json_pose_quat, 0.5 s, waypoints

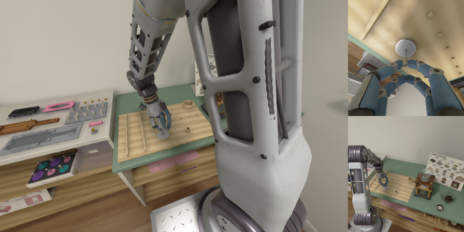R 692 87 890, -22 -26 -94, 76 -65 0, 7, tips 19 -12 146, 18 11 146, -18 5 143, -18 -5 143. Head -18 43. Camera 315 164 1313, 70 -23 -68, -31 -95 0
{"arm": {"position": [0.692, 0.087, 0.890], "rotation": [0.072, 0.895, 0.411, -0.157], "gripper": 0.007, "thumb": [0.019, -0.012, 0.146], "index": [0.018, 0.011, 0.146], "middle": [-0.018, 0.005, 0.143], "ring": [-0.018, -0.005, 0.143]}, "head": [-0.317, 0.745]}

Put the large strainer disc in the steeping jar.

{"arm": {"position": [0.697, 0.062, 0.976], "rotation": [0.075, 0.895, 0.410, -0.159], "gripper": 0.000, "thumb": [0.019, 0.004, 0.139], "index": [0.018, -0.011, 0.135], "middle": [-0.018, -0.010, 0.135], "ring": [-0.018, 0.010, 0.135]}, "head": [-0.319, 0.744]}
